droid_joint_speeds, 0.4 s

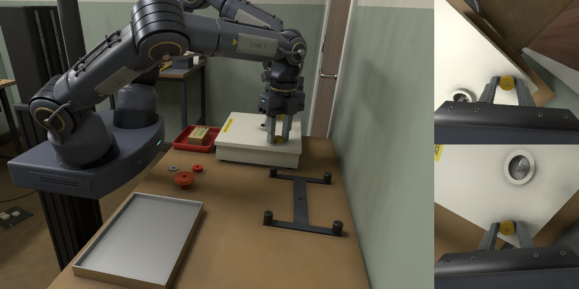R joints -2 57 37 66 -49 80 -85, 569 -44 933, 0 0 -100, 78 62 0, 36. L joints -27 48 -28 72 0 66 135, 571 139 933, 0 -1 -100, 78 62 0, 36. Torso joints 481. Base. Camera 572 -795 1254, -20 88 -43, 97 22 1

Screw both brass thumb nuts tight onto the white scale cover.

[0.00, 0.00, 0.01, 0.00, 0.00, 0.01, -0.09, 1.00, -0.01, 0.00, -0.02, 0.00, 0.01, 0.00, 0.09, 1.00, 0.000, 0.000, 0.000, 0.000]
